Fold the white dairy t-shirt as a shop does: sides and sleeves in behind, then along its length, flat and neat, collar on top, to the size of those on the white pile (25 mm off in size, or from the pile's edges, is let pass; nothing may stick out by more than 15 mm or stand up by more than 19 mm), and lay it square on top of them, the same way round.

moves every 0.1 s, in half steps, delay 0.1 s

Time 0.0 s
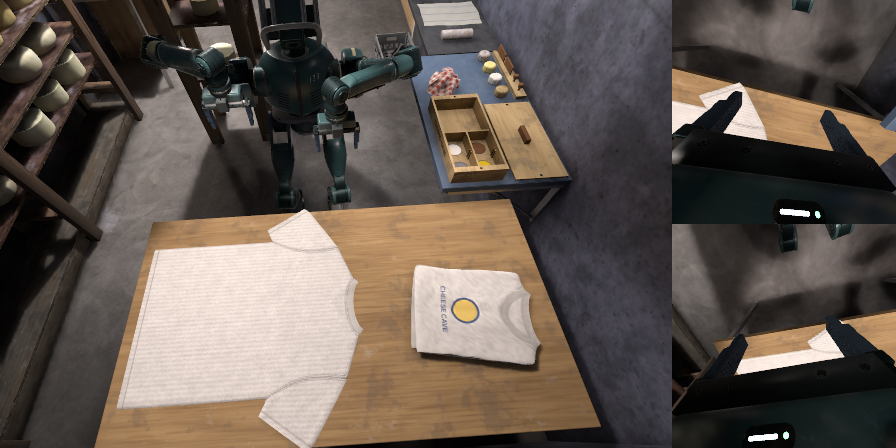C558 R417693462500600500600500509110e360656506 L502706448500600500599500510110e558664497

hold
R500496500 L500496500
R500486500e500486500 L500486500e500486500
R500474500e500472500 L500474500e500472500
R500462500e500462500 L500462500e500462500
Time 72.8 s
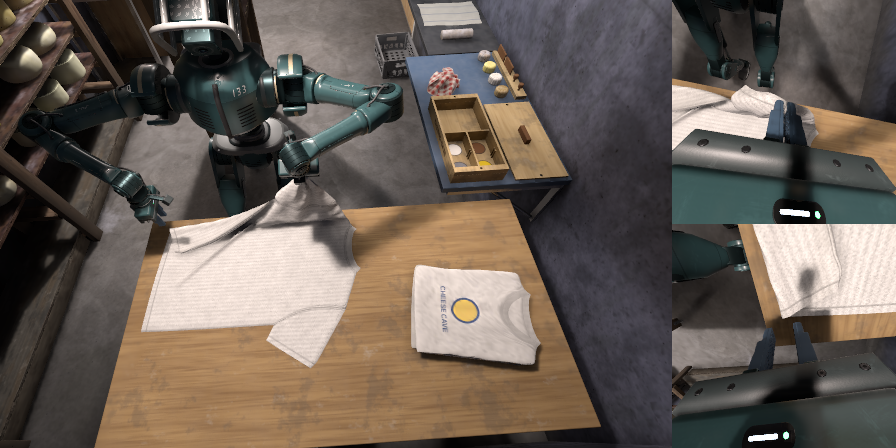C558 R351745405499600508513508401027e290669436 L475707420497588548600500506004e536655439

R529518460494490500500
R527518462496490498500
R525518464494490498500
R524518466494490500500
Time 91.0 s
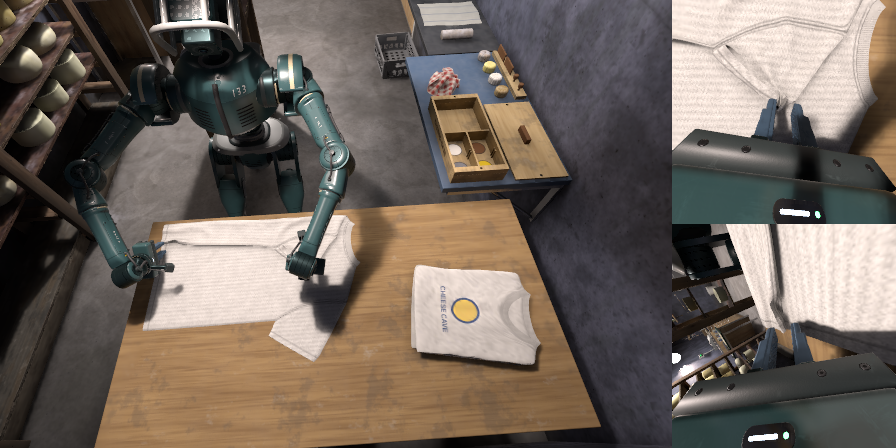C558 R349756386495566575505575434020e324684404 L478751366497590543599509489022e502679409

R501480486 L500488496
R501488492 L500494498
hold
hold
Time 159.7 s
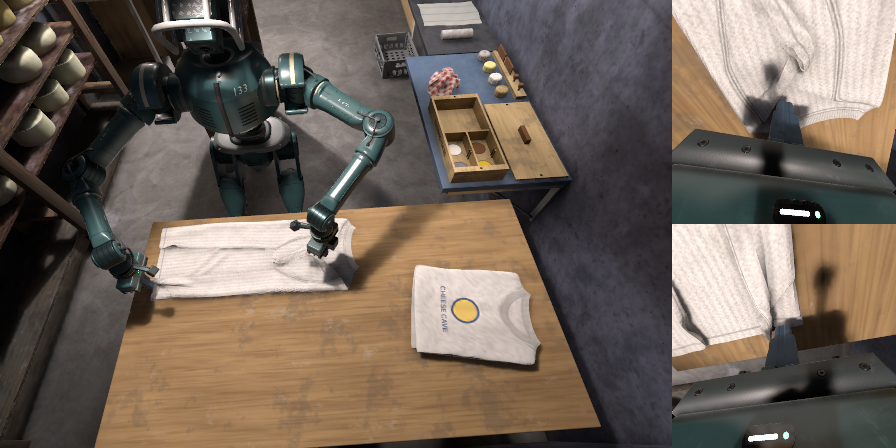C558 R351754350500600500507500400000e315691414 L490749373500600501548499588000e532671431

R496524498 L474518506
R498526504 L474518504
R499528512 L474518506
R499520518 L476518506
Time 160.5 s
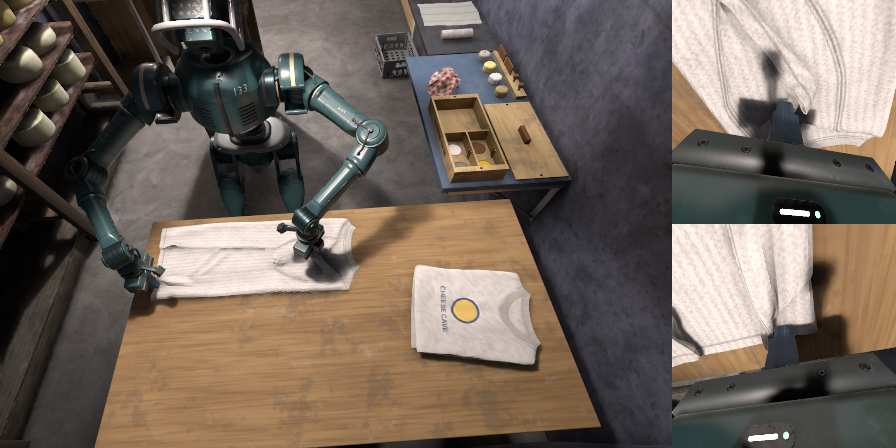C558 R350762354500600500507500400000e312695417 L479757376500600501548499588000e527675427

R496512528 L497516516
R496514522 L497510520
R499512514 L496506524
L498504526
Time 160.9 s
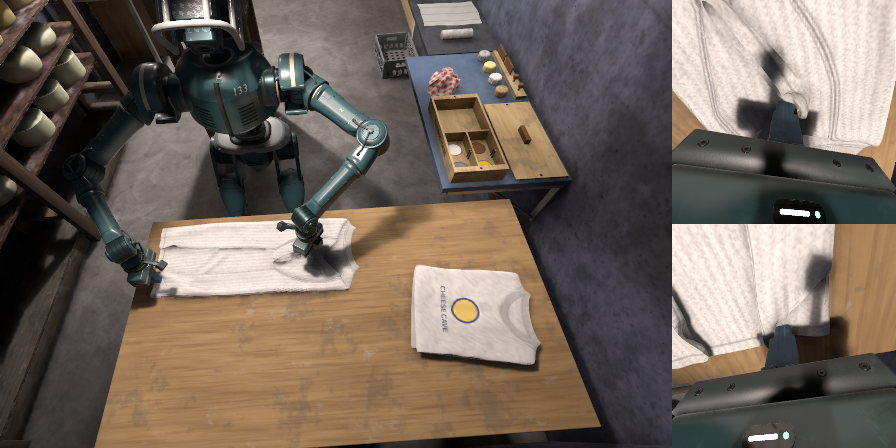C558 R349764359500600500507500400000e309695420 L479760380500600501548500588000e528675427

L498504526
L496504524
L497506520
L499506518
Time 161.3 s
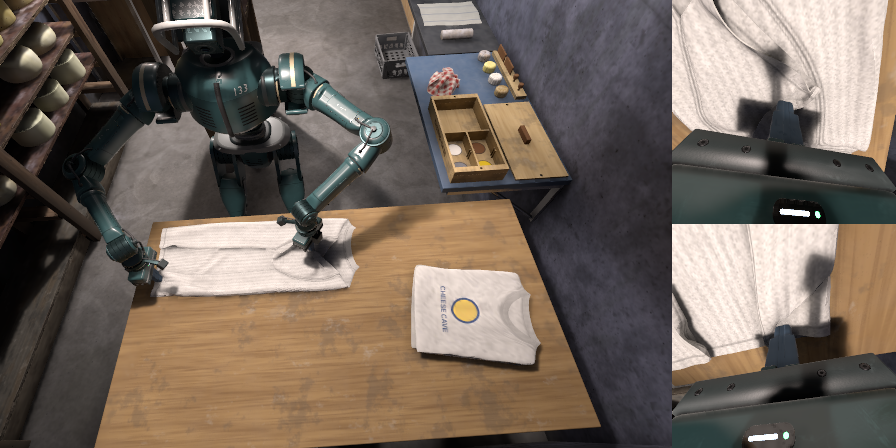C558 R349765360500600500507499400000e309695421 L478761386500600501548500588000e530676430

L499506518
L499508518
L497510518
L499508510
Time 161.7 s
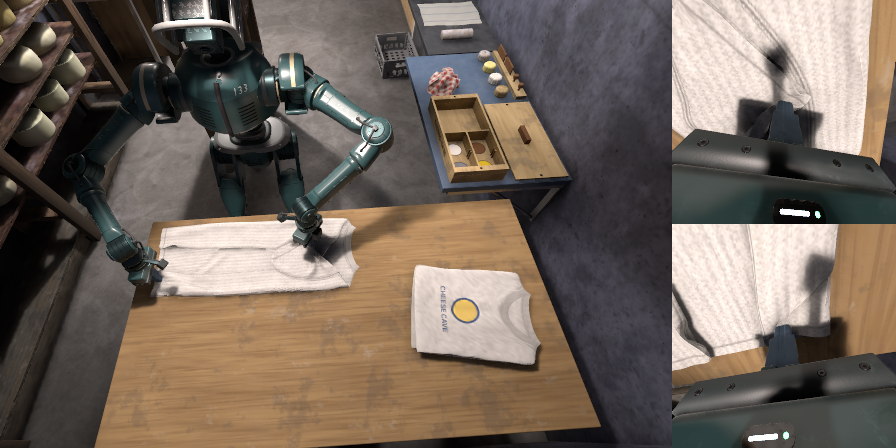C558 R349765360500600500507500400000e309695421 L478763390500600501548499588000e531676431

L500506504
hold
hold
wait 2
R498498500 L508496501
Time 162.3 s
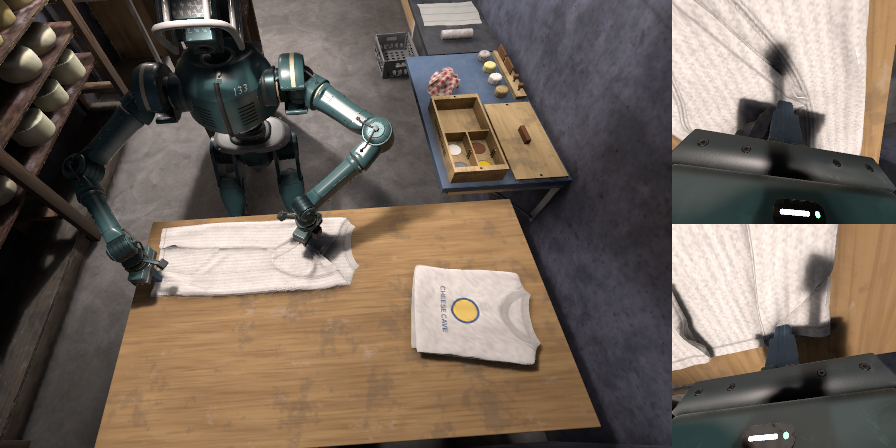C558 R349765360500600500507499400000e309695421 L477764391500600500548500588000e532677431

R498492500 L516488499
R500480498 L524476494
R500470496 L533464490
R500464496 L539458491
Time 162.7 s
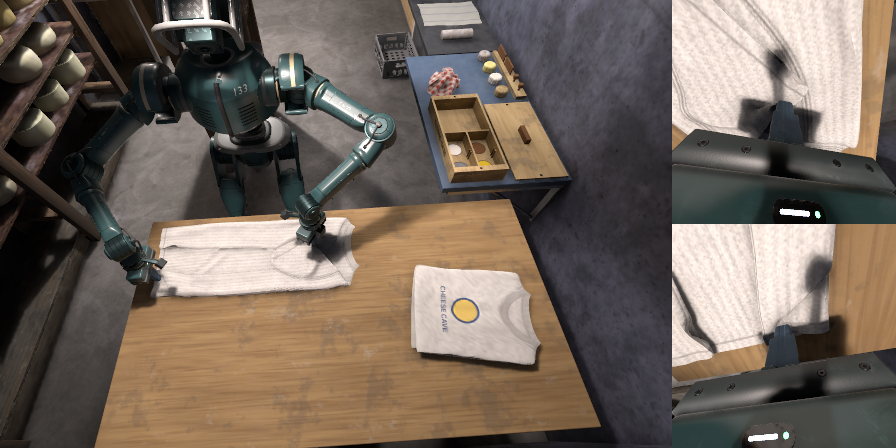C558 R349762360500600500507500400000e308695421 L481760390500600501548500588000e534675434

R500462496 L541456491
R500464494 L541458491
R500468494e500494498 L537462491e515478521
R500474498e498484496 L526470494
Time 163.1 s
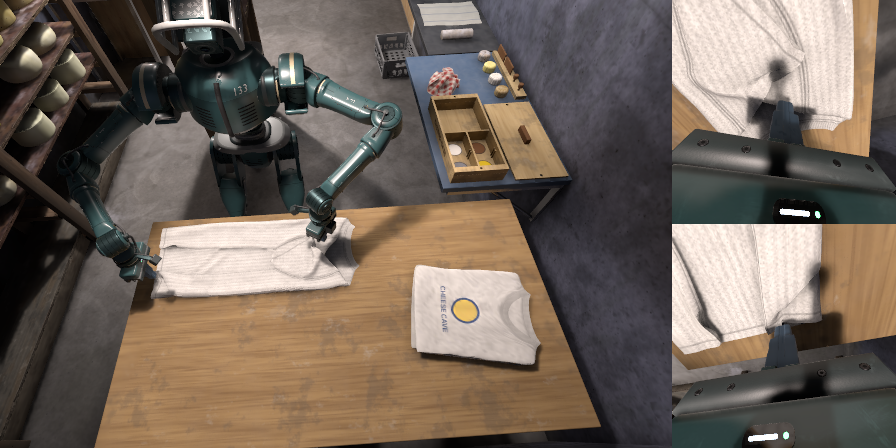C558 R349754359500600500507500400000e308692420 L490751388500600501548500588000e538671439

R502482498 L518478495
L510490499
R500498500
L500500500
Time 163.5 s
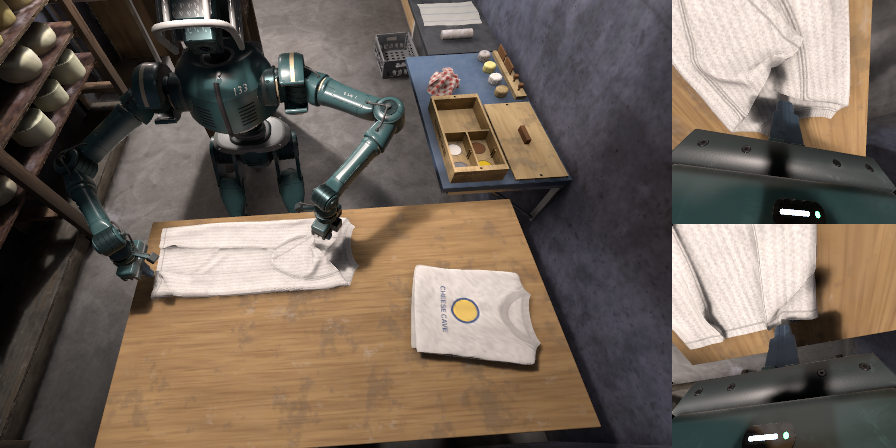C558 R349751358500600500507500400000e307689419 L494747388499600501548500588000e540669442

hold
L498502500
R500500504500502500500 L484514497500498500500
R500500506 L468526496500494500500
R501498508500504500500 L460530495500490500500
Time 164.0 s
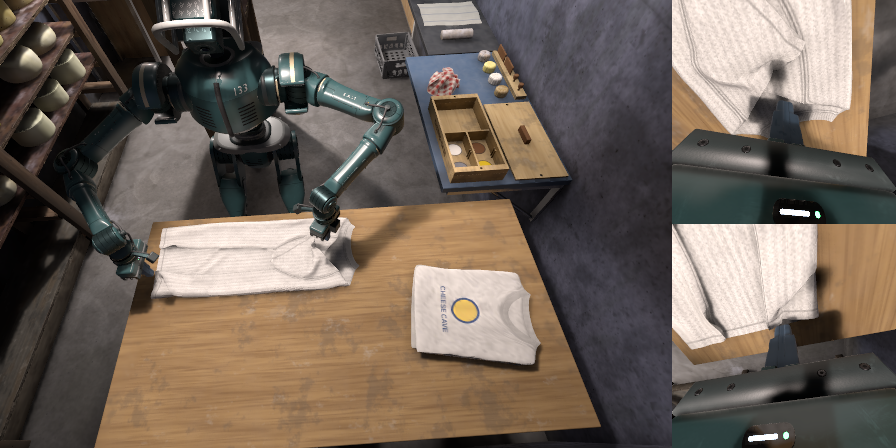C558 R349750359500600500506500400000e307689420 L491749387500600501547499588000e539669441

R501496510 L458530495500490500500
R501496512500504500500 L460530495500492500500
R501498512500504500500 L464532496500492500500
R501496512500504500500 L476536496
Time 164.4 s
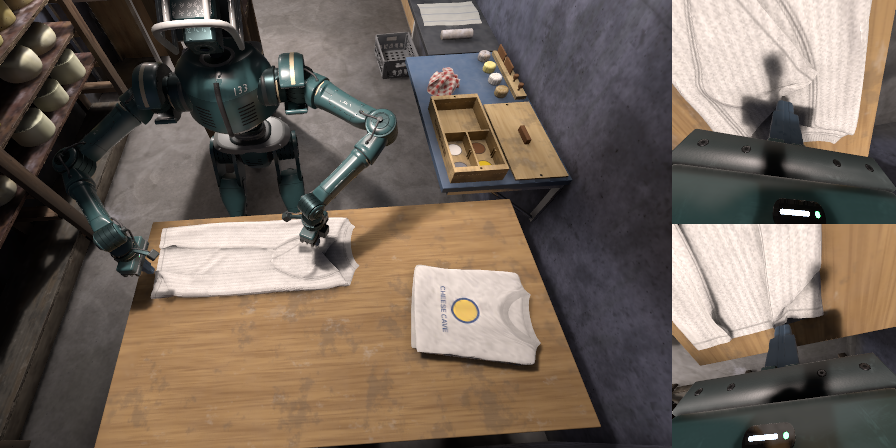C558 R350750361500600500503500400000e306689421 L483755386500600501540499591000e534672434

R501496512500504500500 L490540499
R501496512500506500500 L496534500
R501496514500506500500 L500524500
R501496516500506500500 L500512500
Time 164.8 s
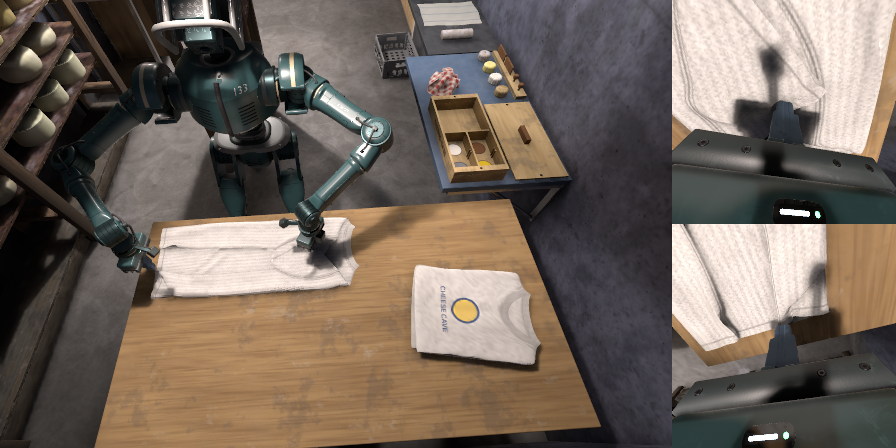C558 R350749364500600500500500400000e304689422 L480763386500600501539499592000e531676431

R503496516500506500500 L500502500
R503494516502506500500 L501488492
R501494516502506500500 L499476482
R501494516500506500500 L500468478
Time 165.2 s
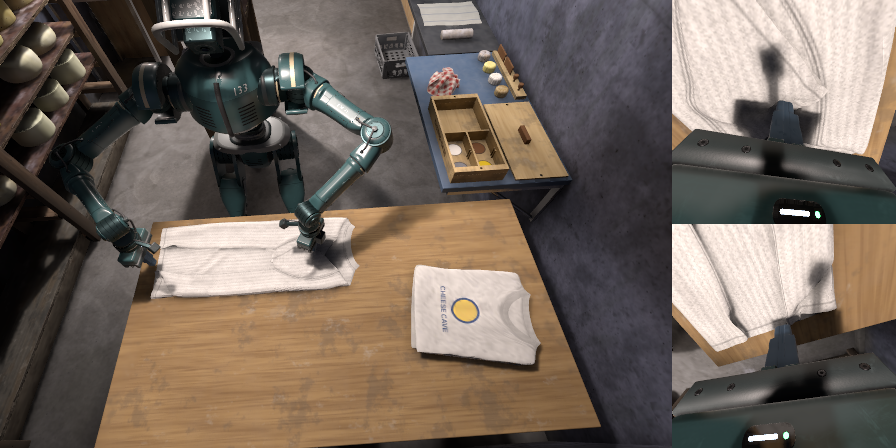C558 R350748368500600500495500400000e303688424 L480762385500600501539499592000e531676430

R501496518500506500500 L500468478
R503496518500506500500 L500478468
R503496518500506500500 L501492460e479492479
R503494518500506500500 L501498456
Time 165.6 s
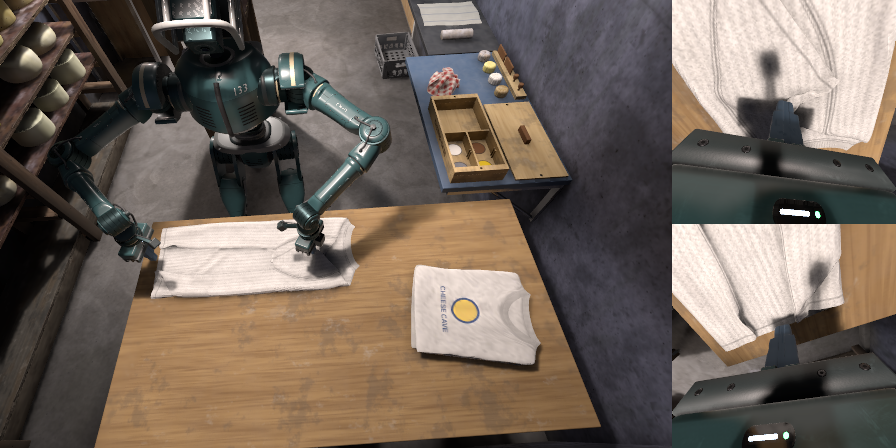C558 R351746372500600500491500400000e301688426 L480756378500600501539499592000e529674429

R501494518500508500500 L501498454
R501494518500508500500 L501498454
R501494518502506500500 L501502456
R503494518502506500500 L497522462
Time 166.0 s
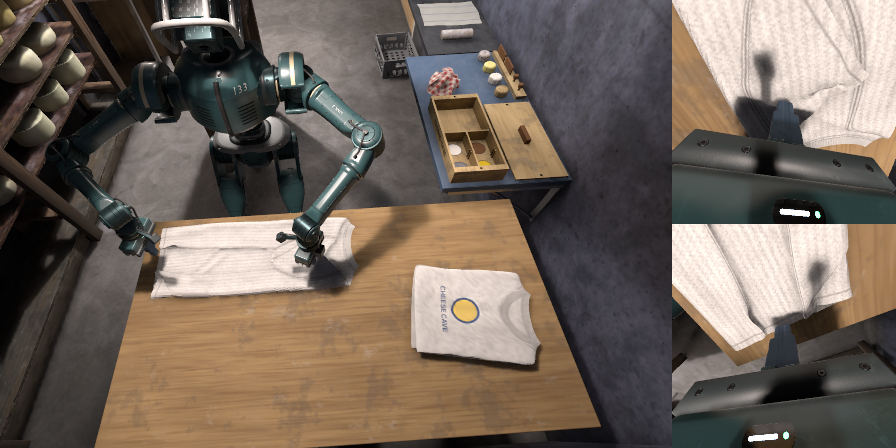C558 R351745376500600500485500401000e299687428 L480756368500600501539499592000e524674424

R503494518500506500500 L494540472
R501496518500506500500 L497538484
R501496518500506500500 L500526494
R503494516500508500500 L500512500
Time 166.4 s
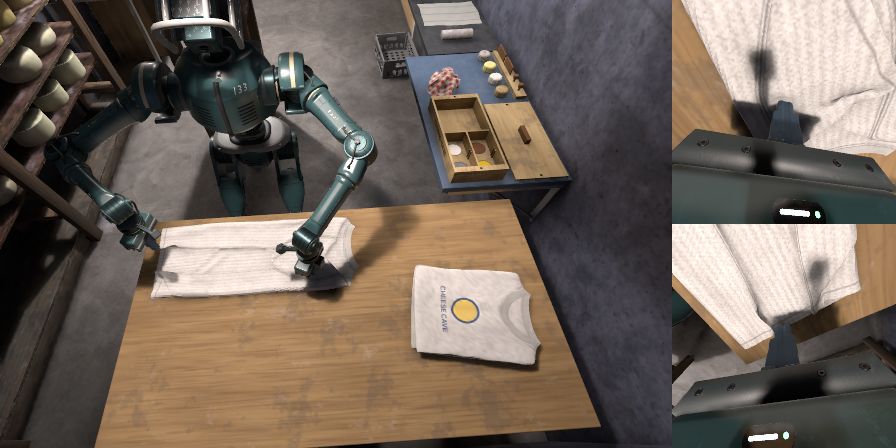C558 R352744380500600500481500402000e297686430 L480763363500600501539499592000e519678420

R503494516500508500500 L498502502
R503496516500506500500 L492480499
R501496516500504500500 L486460499
R501494516500506500500 L482450499
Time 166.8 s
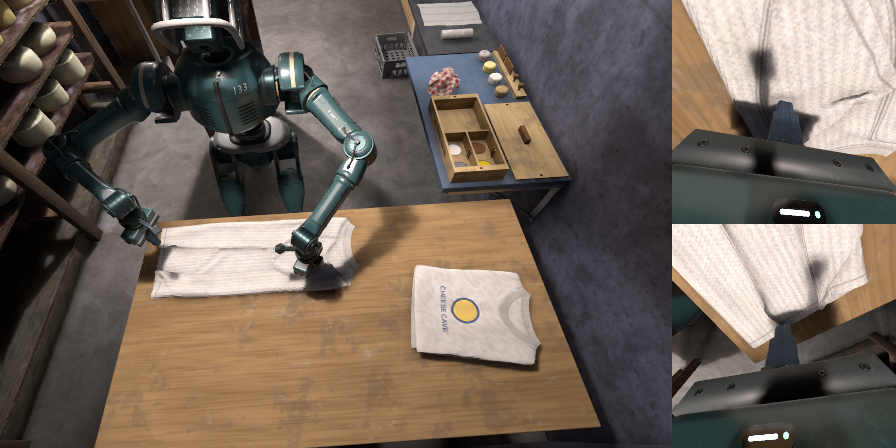C558 R352743383500600500476500403000e296686432 L479761363500600501539499592000e518678420

R501494514 L480450499
R501496514500504500500 L468458496
R501496514502506500500 L454466495
R501496512502506498500 L448472496
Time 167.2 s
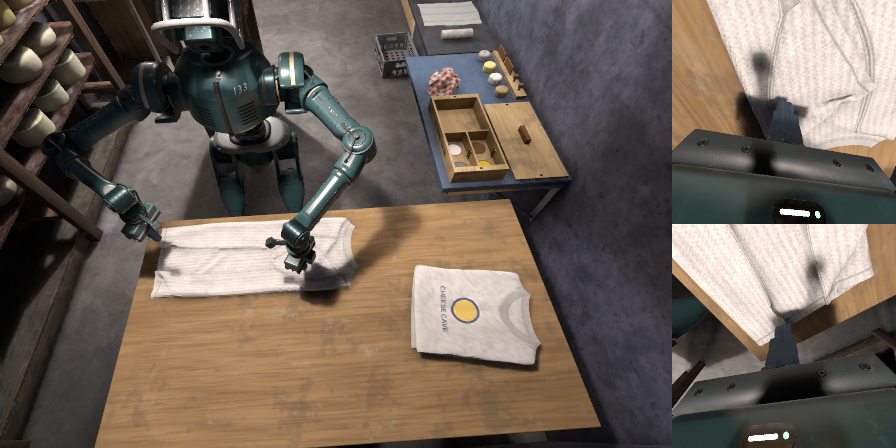C558 R352742386499600500472499404000e295685433 L473751363500600501539499592000e518674419

R501496510500504498500 L448472496
R501498510500504500500 L450472499
R501498510 L450472499
R501498510500502500500 L448472496
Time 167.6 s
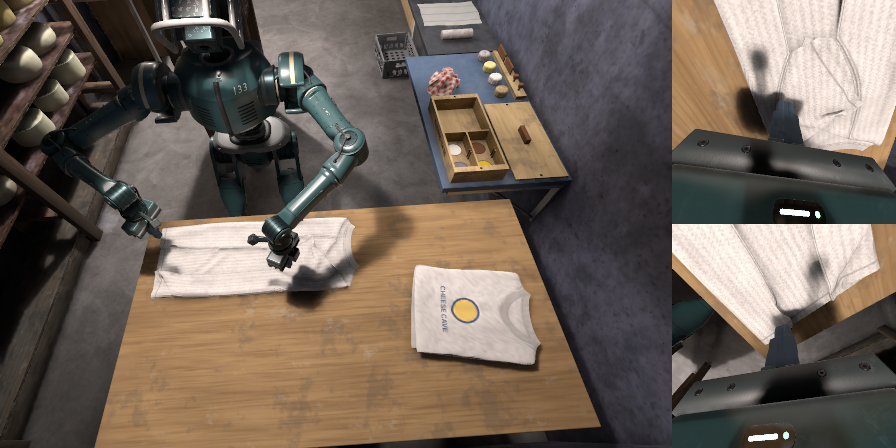C558 R353741389500600500468500405000e294685434 L461745362500600501539499592000e512671415

R499498508500502500500e498498502 L452474497e469482484
R500498504e498502502 L470484498
R500498502500502500500e500502500
hold
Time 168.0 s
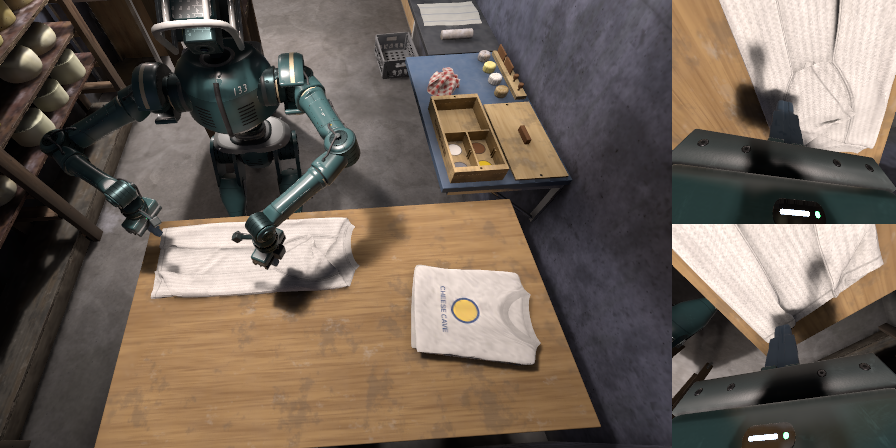C558 R353741390500600500467500406000e294685435 L453740361500600501539499592000e506668412

hold
B501500499
B503496490
B506488475
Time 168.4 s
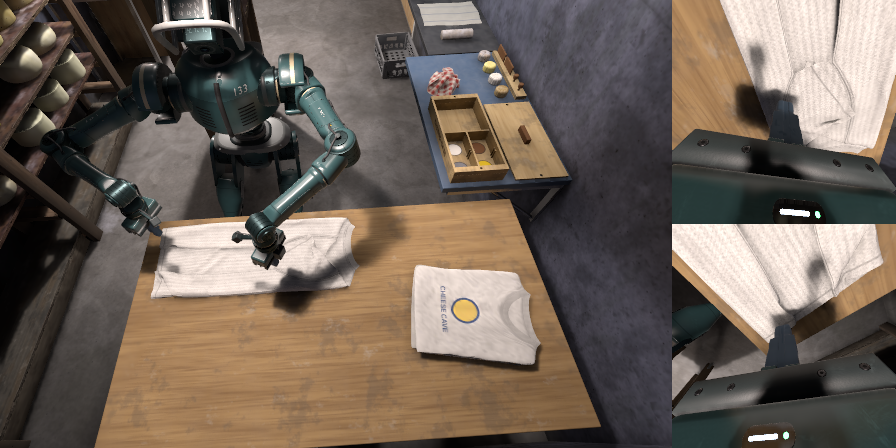C558 R352740390500600500466500406000e293685435 L453740361500600501540499592000e506668412

B510480457
B513475445
B514472437
B514471436
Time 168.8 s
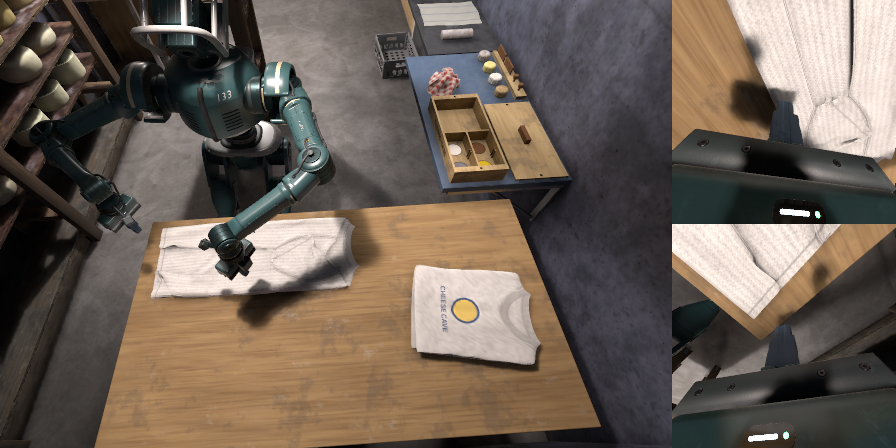C558 R330741395500600500454500411000e281685445 L426741352500600501552499586000e489669397

B513473441
B511478451
R502500500 B508486467
B504494484
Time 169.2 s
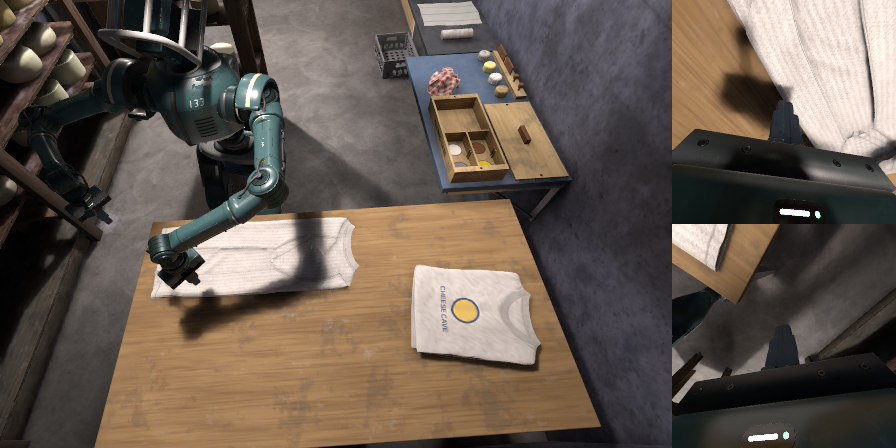C558 R305741404500600500440500420000e263685464 L392741346500600501565499576000e460669380

hold
hold
hold
hold
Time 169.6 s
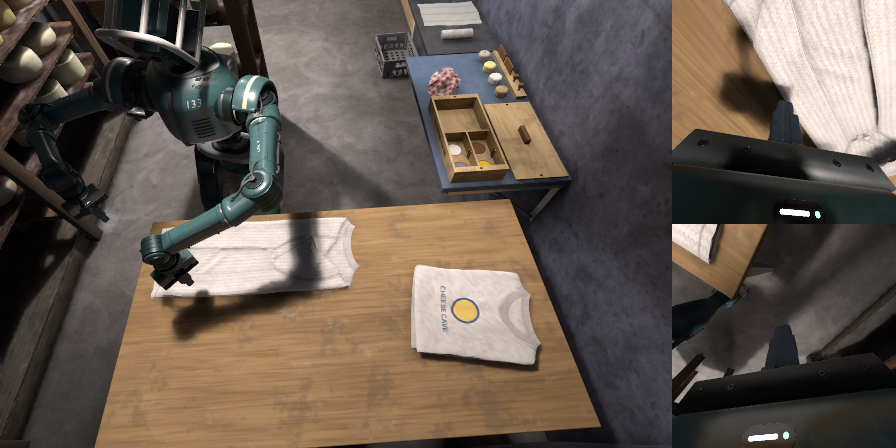C558 R303741405500600500439500421000e261685467 L390741346500600501566499575000e455669377

R500500500
hold
hold
R502500499500500500534 L498500501500498500534
hold
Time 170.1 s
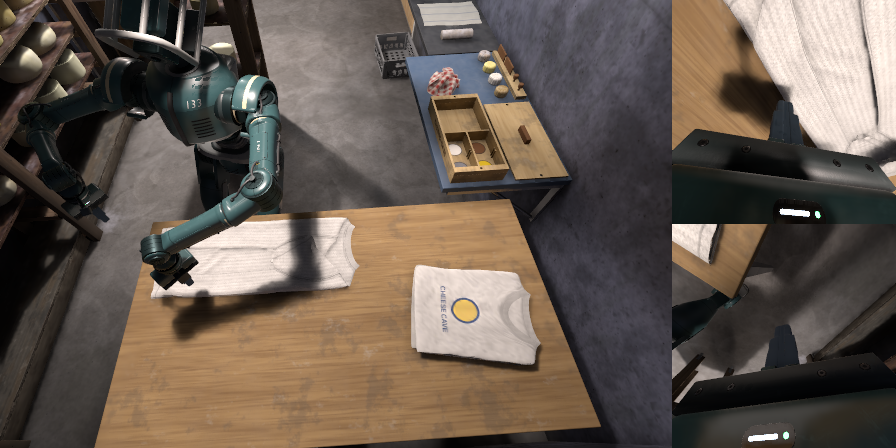C558 R303741405500600500439500421000e261685467 L389741346500600501566499575000e455669377

R504502501 L496502499500494500500
R508504500 L492504500500492500500
R513506501 L490506501500488500500
R513506501500502500500 L488506501500486500500
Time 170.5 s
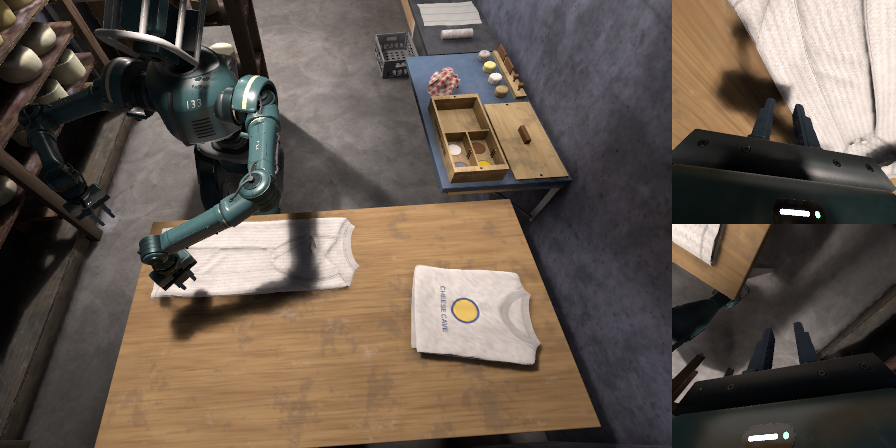C558 R305741405500600500439500421032e261685466 L388741346500600501562499578031e454669377

R515506500 L486506502500484500500
R519506501 L484506500500480500500
R521508501 L482508501500476500500
R523508500500502500500 L480508501500476500500
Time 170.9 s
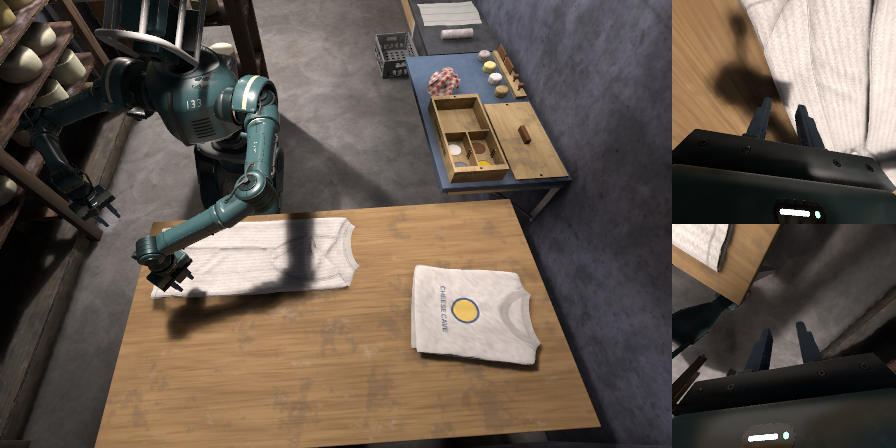C558 R308742406500600500438500421034e262686464 L385742346500600501551499586034e451670377

R525510500 L478508502500474500500
R527510501 L476510502500472500500
R527510501500502500500 L473510501500470500500
R529512501 L471512501500468500500
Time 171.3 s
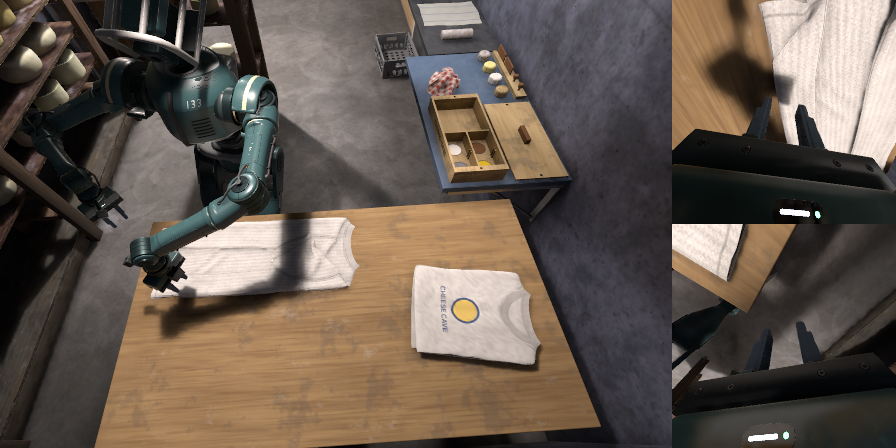C558 R314745406500600500437500422034e264688461 L380745347500600501532499595034e447671377

R531512500 L471512501500466500500
R533512502500502500500 L471512501500466500500
R533512502 L471510501500466500500
R533512502500502500500 L471512501500466500500
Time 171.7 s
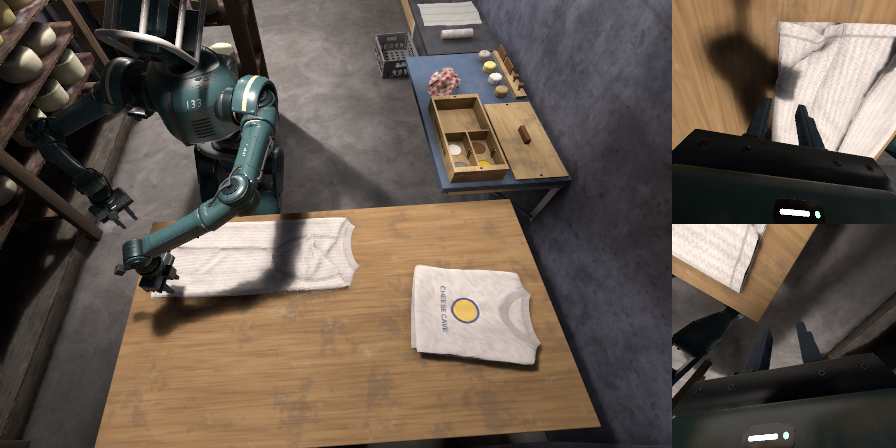C558 R321747406500600500436500423034e266691457 L374747347500600501507499600034e440673377

R533512502 L469512502500466500500
R531512500500502500500 L471512501500466500500
R531512500 L471512501500466500500
R532512502500502500500 L471512501498466501500
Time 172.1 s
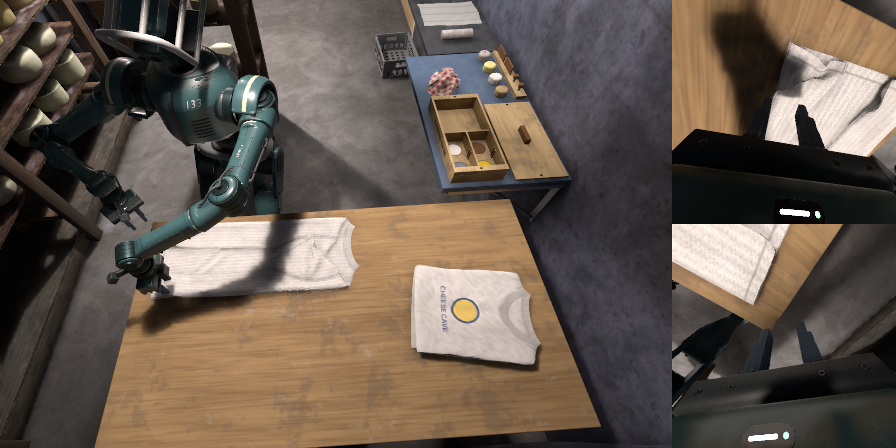C558 R328750406500600500435500424034e269695452 L367750347500600501481499598034e433675378

R532512502 L472512503498466501500
R531512500 L474512503500468500500
R529510499500502500500 L475510500500470500500
R527510501 L473510501500472500500
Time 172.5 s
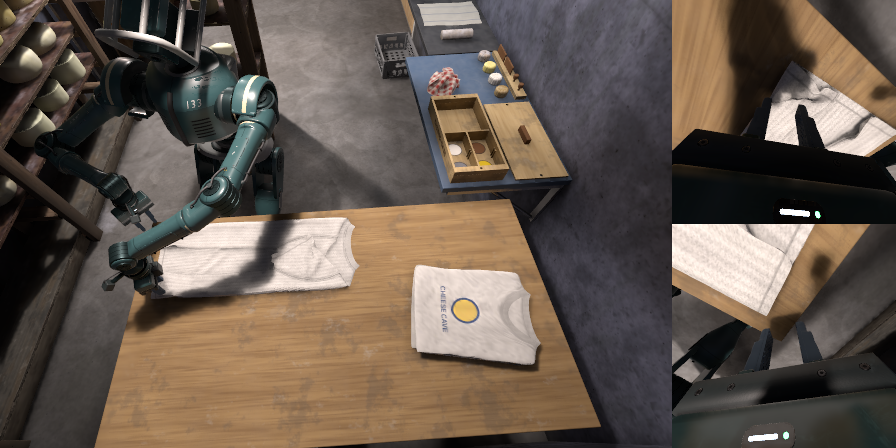C558 R335753406500600500434500425034e272698447 L361752347500600500457500590034e427677380

R525510502499502498500 L476510502500474500500
R523510500 L480508501500474500500
R523508500 L482508501500476500500
R521506501 L482508501500480500500
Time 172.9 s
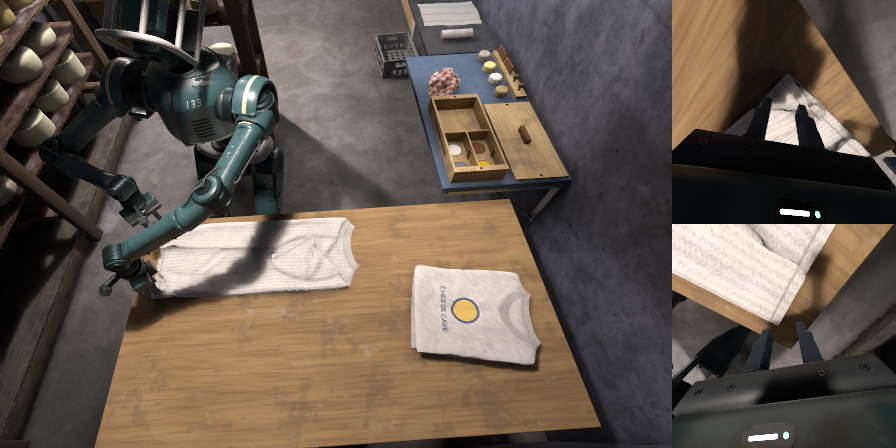C558 R340755406500600500433500426034e276701444 L356754348500600500439500579034e420679382

R516506500500502500500 L485506500500482500500
R513506501 L488504501500484500500
R511504501 L490504501500488500500
R510504499 L490504501500492500500
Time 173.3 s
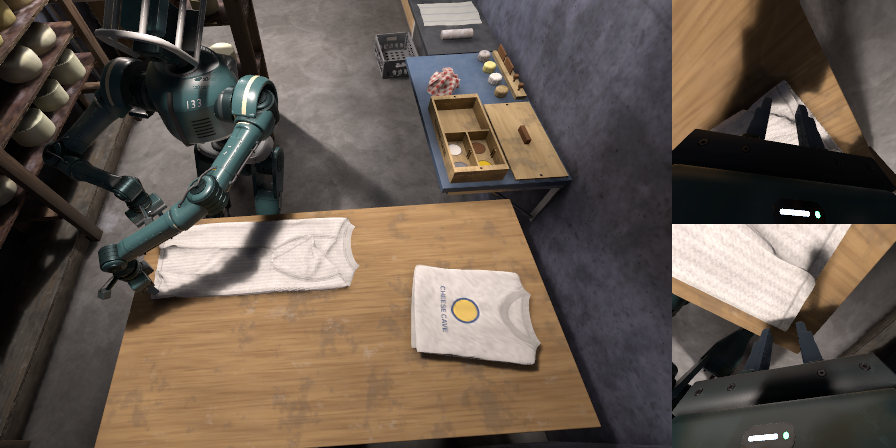C558 R344756406500600500433500426034e278702442 L353755348500600500429499571034e416681384

L494502500500494500500
R504502499 L498502499500496500500
R502500501
hold
